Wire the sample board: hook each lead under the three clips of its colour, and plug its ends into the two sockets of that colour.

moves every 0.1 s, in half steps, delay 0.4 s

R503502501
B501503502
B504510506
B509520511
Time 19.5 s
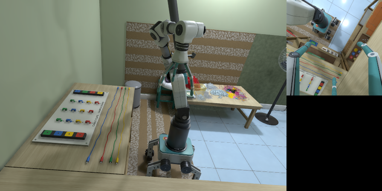C530 R550600454500600500494500400175t500404700i583548700m417548700e531546541

B513531516
B516541521
B518548526
B521554529
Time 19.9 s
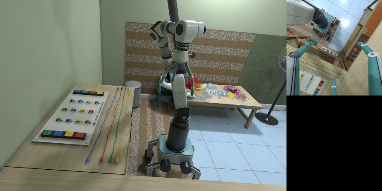C530 R550599452500600499495499400175t500404700i583548700m417548700e530546539

B523557531
B523560534
B524561533
B523559533
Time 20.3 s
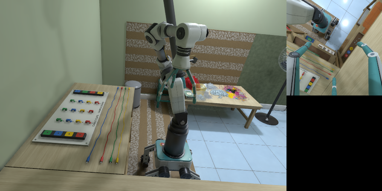C530 R548600429500600500502500400175t500404700i583548700m417548700e523546516

B522557532
B521553530
B519548526
B516541522
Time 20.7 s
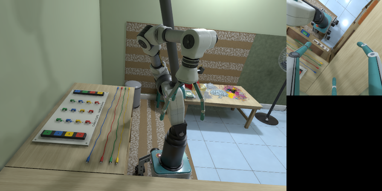C530 R547600397500600501512501401175t500404700i583548700m417548700e512545486

B513533518
B510523513
B505512507
hold
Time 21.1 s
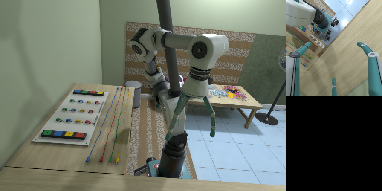C530 R548600371500600501520501402175t500404700i583548700m417548700e505544457

hold
hold
hold
hold
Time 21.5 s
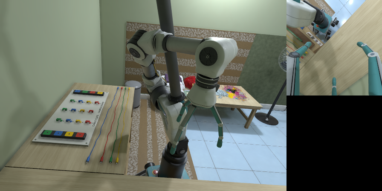C530 R550600361500600501524501403175t500404700i583548700m417548700e502544444

hold
hold
hold
hold
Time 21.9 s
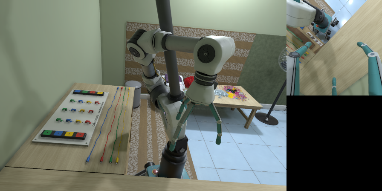C530 R550600363500600500524500403175t500404700i583548700m417548700e503544444

R476512515500506500500t500502500i498499500m502499500e476522481
R446522526500512500500t500508500i493496500m507496500e445528495
R409536542500520500500t500512500i490494500m510494500
R381544554500528500500t500511500i490494500m510495500
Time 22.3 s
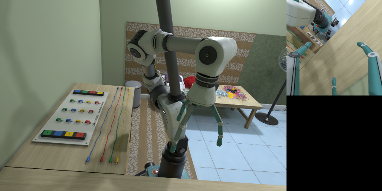C530 R550600362500600500524500403175t500404700i583548700m417548700e503545443

R368550563500532500500t500511500i491495500m509495500e390540545
R360552565500534500500t500511500i490495500m509495500e389546552
R356556565500534500500t500511500i491495500m509494500e398546559
R357556567501534502500t500511500i491494500m509494500e414538568
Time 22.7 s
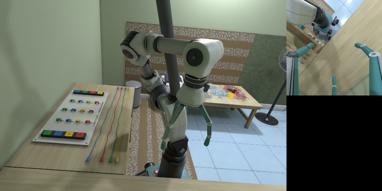C530 R540604366500600500517500401158t500415700i574543700m426543700e495547445

R362554573501534502500t500511500i491494500m509494500e426532578
R365554578499534503500t500511500i490494500m510495500
R370552587499534503500t500511500i490495500m510495500
R375550598499536503500t500511500i490495500m510495500
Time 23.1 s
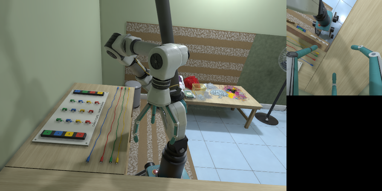C530 R517612376501600500498500400131t500429700i562536700m438536700e476552457

R383548607499536503500t500511500i490494500m510494500e458528608
R390546617500538504500t500512500i490494500m510494500
R399544626500538504500t500512500i490494500m510494500
R407540631500538504500t500512500i490494500m510494500
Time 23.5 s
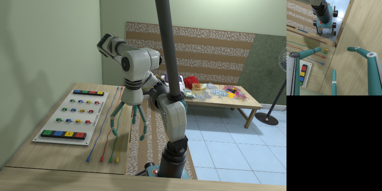C530 R495620388500600500479500402102t500444700i550529700m450529700e463557474

R415538638498538505500t500512500i489494500m510494500
R419536642498538505500t500513500i489494500m511494500e503536630
R427534648499536507500t500513500i489494500m511494500e515536630
R433532651499536507500t500512500i489494500m511494500e523542628
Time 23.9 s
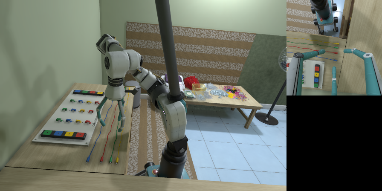C530 R477627406498600499459498409072t500459700i537521700m463522700e457562496

R438532653499536507500t500506500i495497500m510494500e533546630
R444530654498536505500t500503500i495497500m505497500e542550627
R450528658498536505500t500504499i496497499m503498499
R455526659500536504500t500510497i488493496m510494496
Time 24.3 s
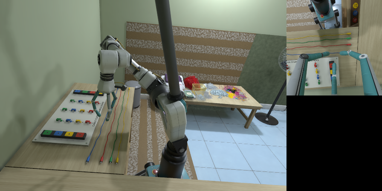C530 R463633429495600499441496420040t500476700i523514700m476514700e457569521

R463528660500536504500t500500499i499499500m501499500
R466528663500536504500t500496501m498501501
R473528663500536504500
R481526664500536504500e588580594
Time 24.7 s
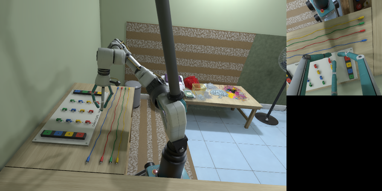C530 R454638454492600499426493433023t500483699i516509699m484509699e464579545

R490528664499536503500e594582584
R497526665501536502500
R507528666500536500500
R513526661499534498500
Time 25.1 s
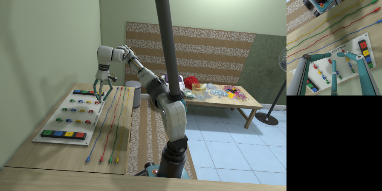C530 R448642480490599500414491450024t500482699i516509700m484509699e477593566

R518522633499528498500
R518518599501522497500
R516514573502516499500
R515512562502514499500
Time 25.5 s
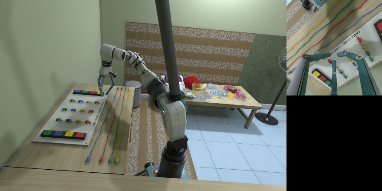C530 R447646506489599501406490468024t500481700i516509700m484509699e494609580

R516510560499512498500
R519510567499514498500
R528514583498516496500
R540518601500520496500e601494512
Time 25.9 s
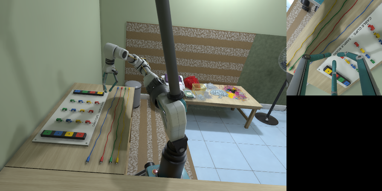C530 R450648523490600502403491480024t500481700i516509700m484509699e508620586

R552520620499524494500e628480511
R563520636499528494500e651464504
R570520649499530494500e664446493
R573520651499532494500e663424479
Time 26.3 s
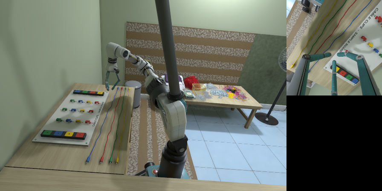C530 R453650534492600501401492488024t500481700i516509700m484509699e516625588

R572526649498532492500e651402465
R569532647499530494500e630392456
R557546619500524496500e595418461
R538564580
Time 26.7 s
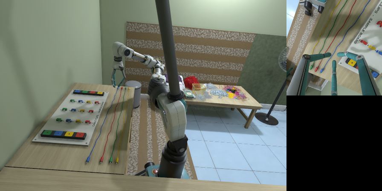C530 R463653555495600500400495503024t500481700i516509700m484509699e540621589

R520560542502508499500
R508542519
R504520507
hold
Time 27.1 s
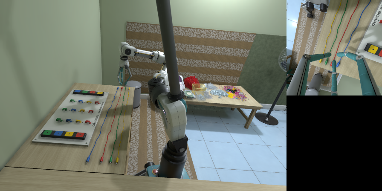C530 R473659576499600499402499519024t500481700i516509700m484509699e563606583

hold
hold
hold
hold
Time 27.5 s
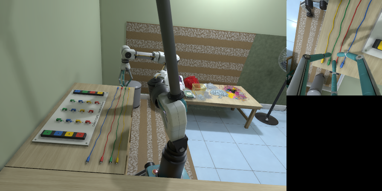C530 R475665580500600500402500521024t500481700i516509700m484509699e567604581

R502504504
hold
R502506504
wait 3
R503518528497498499500
R504536550497494499500
R503556562
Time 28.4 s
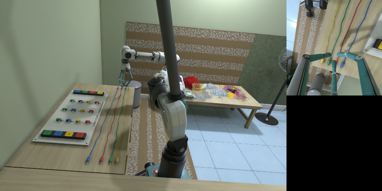C530 R475666580500600500402500521024t500481700i516509700m484509699e567604581

R501566554e503512501
R503560535500496500500
R501546520
R502528508
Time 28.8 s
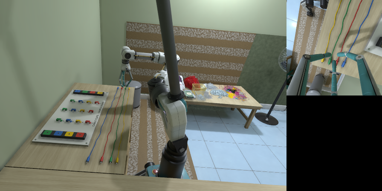C530 R475669584500600499402500520024t500481700i516509700m484509699e567605581

hold
hold
hold
hold
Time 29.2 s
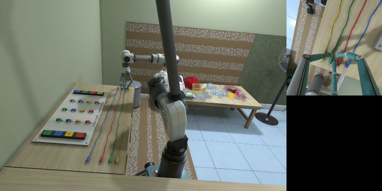C530 R475677589500600499402501518024t500481700i516509700m484509699e567606582

R501506502
R501508502
hold
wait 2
R501506502
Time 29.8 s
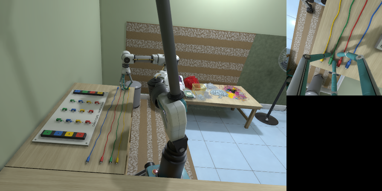C530 R475678589500600499402500517024t500481700i516509700m484509699e567606582

R501508502
hold
hold
hold
R502504504t500503500i497499500m502499500
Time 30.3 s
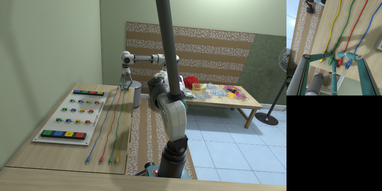C530 R475679589500600499402500518024t500481700i516509700m484509699e567606582

Rt500505500i496498500m504498500
Rt500505500i496498500
Rt500505500i496498500m504498500
Rt500505500i496498500m504498500
Rt500501500i496498500m504497500
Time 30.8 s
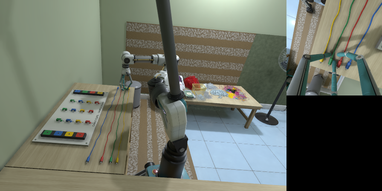C530 R475679589500600499402500517022t500483700i515508700m485509699e567606582

Rt500499500i496497500m499500500
Ri496497500
Ri496497500m499500500
Ri495498500
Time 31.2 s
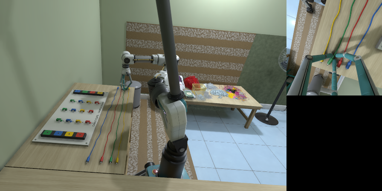C530 R476679590500600499402500518012t500488700i510506699m488508700e567606582

Ri495497500
Ri495497500
Ri495497500
Rt500505498i495497497m505497498
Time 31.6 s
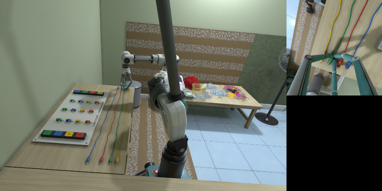C530 R475679589500600499402500518010t500487700i506503700m488508700e567606582

Rt500509497i490494495m510494496
Rt500513495i486492492m514491494
Rt500508498i491494496m507496498
Rt500506498i492495496m504497498
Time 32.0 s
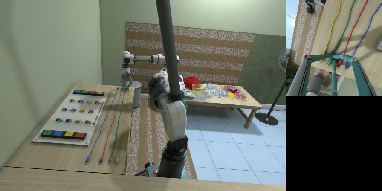C530 R475679589500600499402500517008t500486700i502501700m488507700e567606582

Rt500507498i491494496m505497498
hold
hold
Rt500506498i493495496m504497498
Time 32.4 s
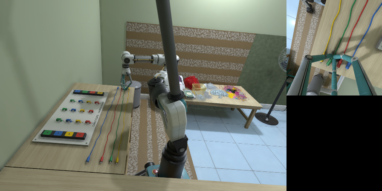C530 R476679589500600499402500518002t500489699i502502699m493504698e567606582

Rt500502499i500499498m500499500
Rt500497500i509505500m495503501
Rt500495501i512506501m493504502
Rt500495501i513506501
Ri507503501
R500504504500504500500
R499504507500512500500i500500501
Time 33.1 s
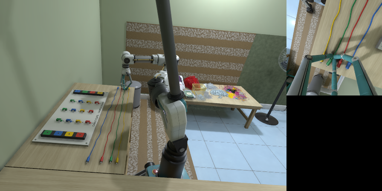C530 R475679590500600499402500518005t500488699i504503698m492505698e567606582

R499504512500518500500i499500500m498500500
R500504513500524500500
R501504515500524500500
R502504512500522500500t500501500m500500501
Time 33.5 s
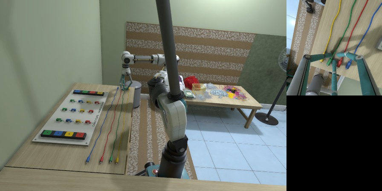C530 R475679590500600499402500518020t500483700i515508700m487508699e567606582

R501504511501516502500
Re502504499
Rm499500500
Rm498501500
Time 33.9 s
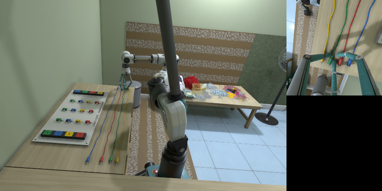C530 R475679591500600499404500529021t500483700i515508700m485508699e567606582

Rt500505500i496497500m504497500
Rm504497500
Rt500501500i496497500
Ri495498500m505497500
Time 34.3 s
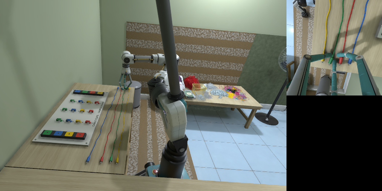C530 R475679592500600500407500536019t500484700i514508700m487508700e567605581

Ri495498500
Ri495498500m505497500
Ri496497500m506496499
Ri496497500m506496499
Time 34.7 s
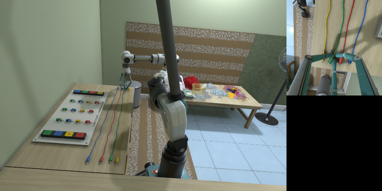C530 R475679592500600500407500536014t500486700i510506700m488507700e567606581

Rm506496499
Rt500504498i497498498m504497498
Rt500509497i492496496m509494496
Rt500512496i487493494m514491494
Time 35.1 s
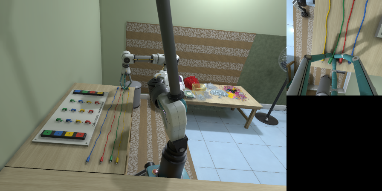C530 R475679592499600500407500536008t500484700i505503700m492505700e567606581

Rt500512496i487493494m515491493
hold
hold
R490476498495500503500m513491494
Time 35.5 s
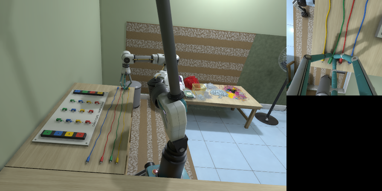C530 R475679592500600500407500536005t500485699i503501699m494505700e567606581

R478446493489502506500e485506506
R460408485482504509500e474508511
R444386480476504515500e463510515
R423384471469504523500e455514517
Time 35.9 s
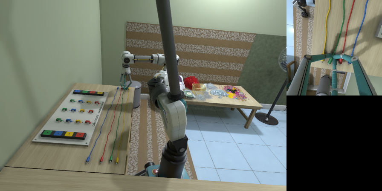C530 R475679592500600500407500536003t500486699i502501699m495505699e567606581

R404398460463504533500e453524518
R386428452459504542500e461536516
R373456445455504551500e469546514
R365478442452504555500e474552511
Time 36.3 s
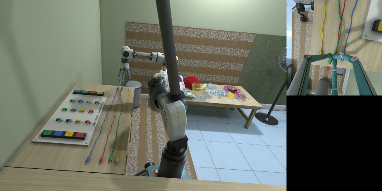C530 R469667589495600492407498537003t500486699i502501699m495505699e563607583

R360492441450506556500e472554511
R357500440445506550500
R355504441441508543500
R354506442432508529500
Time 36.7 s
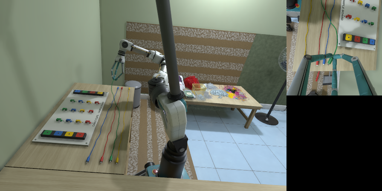C530 R451653581474592472410487541003t500486699i502501699m495505699e556612586

R354510442426508519500
R363518446425508508500
R380530453430506501500
R416544470450504499500
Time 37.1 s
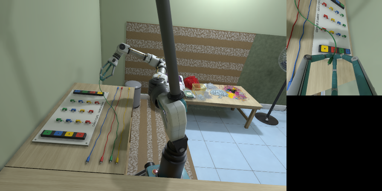C530 R426650569450570448416476549003t500486699i502501699m495505699e550620588

R452556482470504500500
R479560495
R495558498e487508500
R499542503e497510499
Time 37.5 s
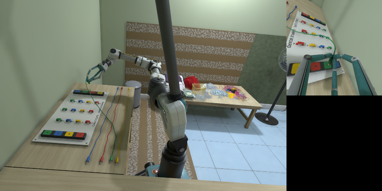C530 R403650558444541428419493559003t500486699i502501699m495505699e533624589

R501524502
hold
hold
hold
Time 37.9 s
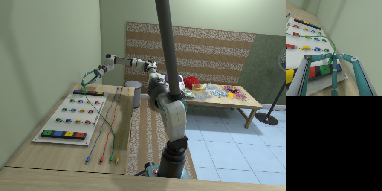C530 R397658555443531424420501560003t500486699i502501699m495505699e526625589

hold
hold
R506512506
R506520508
